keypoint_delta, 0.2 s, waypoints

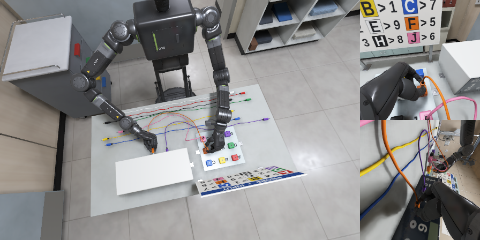R -207 957 184, 16 54 -82, 98 0 20, 3, tips 16 33 124, 16 58 126, 6 45 63, -10 42 57, -22 42 51. L 115 928 181, -51 84 -20, -36 0 93, 3, tips 15 -35 124, 16 -60 125, 7 -45 63, -10 -42 57, -21 -42 51. Base. Camera 1003, -4 93 36, 100 5 0

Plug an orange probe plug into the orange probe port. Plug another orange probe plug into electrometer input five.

R503499496505501500496501498t499510497i502490497m500500499r500501499l500500500 L499505501501500496498500504t500491497i501509497m500500499r500499499l500501500 B500500500
